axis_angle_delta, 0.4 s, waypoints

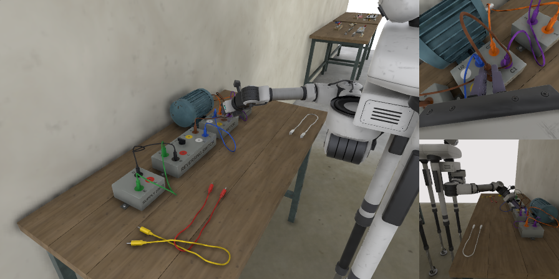R 760 -276 101, 67 -39 -63, -50 -86 0, 12. Base. Camera 229 742 646, 44 -73 -52, -86 -52 0

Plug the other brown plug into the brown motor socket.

position: 0.0 0.0 -1.3; rotation: 0.06 -1.00 0.01 0.5; gripper: 0.0
